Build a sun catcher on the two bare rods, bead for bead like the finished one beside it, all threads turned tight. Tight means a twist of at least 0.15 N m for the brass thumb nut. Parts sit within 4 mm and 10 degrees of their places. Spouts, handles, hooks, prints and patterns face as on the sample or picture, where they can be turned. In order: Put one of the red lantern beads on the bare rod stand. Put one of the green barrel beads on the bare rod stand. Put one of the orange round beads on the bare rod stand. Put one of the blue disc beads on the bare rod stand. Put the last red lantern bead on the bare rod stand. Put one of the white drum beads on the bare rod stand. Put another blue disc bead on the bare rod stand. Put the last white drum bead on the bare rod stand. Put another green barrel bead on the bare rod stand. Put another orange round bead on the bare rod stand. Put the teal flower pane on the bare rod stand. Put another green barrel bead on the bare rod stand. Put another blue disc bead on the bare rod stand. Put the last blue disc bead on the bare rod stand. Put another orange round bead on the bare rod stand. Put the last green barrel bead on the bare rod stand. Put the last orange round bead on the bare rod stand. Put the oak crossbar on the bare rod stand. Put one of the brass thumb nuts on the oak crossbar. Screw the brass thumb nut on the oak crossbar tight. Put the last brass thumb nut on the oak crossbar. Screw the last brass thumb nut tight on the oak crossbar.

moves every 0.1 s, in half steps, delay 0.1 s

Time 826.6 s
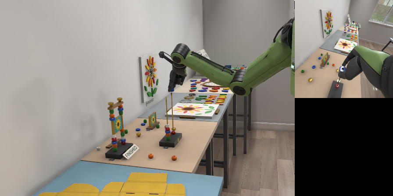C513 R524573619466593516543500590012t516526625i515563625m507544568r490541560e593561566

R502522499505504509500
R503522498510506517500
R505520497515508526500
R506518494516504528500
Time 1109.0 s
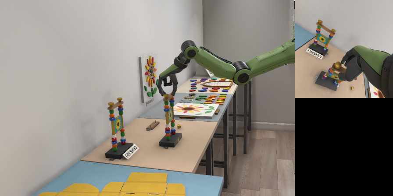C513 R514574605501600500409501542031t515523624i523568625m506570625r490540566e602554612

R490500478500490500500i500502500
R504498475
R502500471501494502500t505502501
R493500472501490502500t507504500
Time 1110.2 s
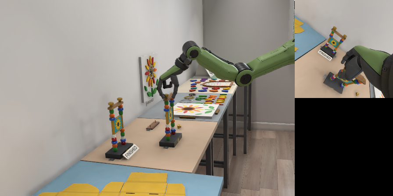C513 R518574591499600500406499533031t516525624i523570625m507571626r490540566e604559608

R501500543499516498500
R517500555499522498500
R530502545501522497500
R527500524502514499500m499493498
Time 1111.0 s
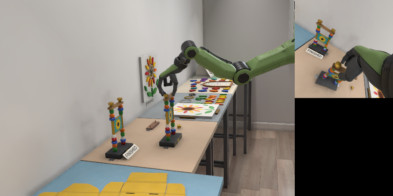C513 R515574605500600500410500543031t515523624i523569625m506570625r490540566e602554612

R489500481500490500500i501502500
R505498476
Rt505503501i500501500
R501500490t507504500
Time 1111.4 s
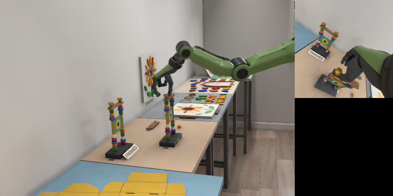C513 R513575602501600500407501538035t511520624i524570625m506570625r490540566e602554610

Rt507505500
R499500498t507506500
Rt506507500
R498500501t505508500
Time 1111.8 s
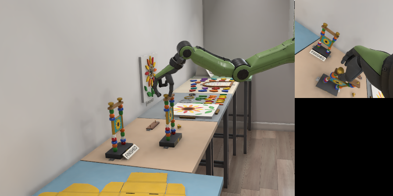C513 R513574601501600500407501538036t515519625i524571626m506570625r490540566e602554610

R495500496501498502500t504509499
R491500484501494502500
R484502479500490500500t504510498
R477502483500488500500t503511498
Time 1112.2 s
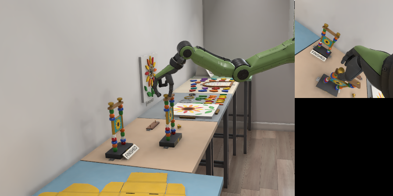C513 R513574599500600500406500535035t517520625i524571626m506570625r490540566e602553608

R498500471500490500500t501510498
R537498452t498508498
R553500456500502500500t497500500
R540500485500508500500t497495501
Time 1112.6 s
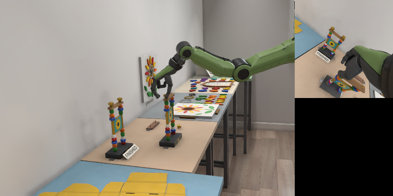C513 R516575591500600500405500530025t518530623i524571626m506570625r490540566e603557606

R513500511500510500500t497493501
R495500524
R496500537499512498500m499500501
R512500553499520498500m499500501
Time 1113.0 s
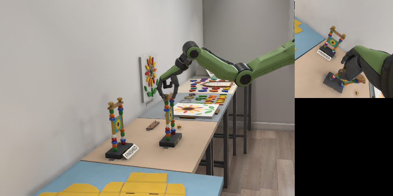C513 R517574593500600500406500534032t515524624i524571626m507572625r490540566e603558608

R527502552500522500500
R533500530500518500500m499492499
R507500521501508497500i499493499m500497499
R463498528501496497500i499491498m500500499
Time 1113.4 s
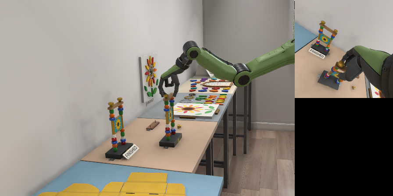C513 R521575601500600500412500547035t515524624i524577626m506570626r490540566e604560613

R442498523500488500500i499492499m500501500
R455500505500486500500i500499500
R480502486501488502500
R501498477i500502500
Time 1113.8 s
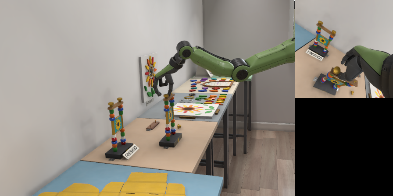C513 R512575604501600500408501540033t512521624i523568625m506571626r490540566e602553611

R503500473501494502500t504502500
R497500470500492500500t507502500i500501500
R487500473500490500500t508504500
R479500480500488500500t508507500
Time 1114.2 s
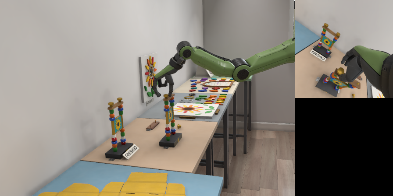C513 R512574599500600500406500534037t513518624i523570625m506570626r490540566e602553608

R488500484t504508500
R509500483
R520500486504494500500t498501500
R519500494514482497500t497498500
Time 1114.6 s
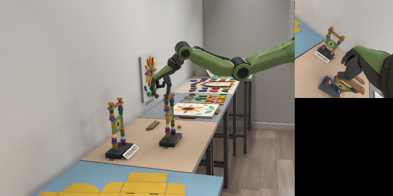C513 R512575595501600500405500530029t519526625i524570625m506570626r490540566e602553607

R512500500520472495500
R509504504525468495500t498498500
R507502505523468496500
R508500507524470498500
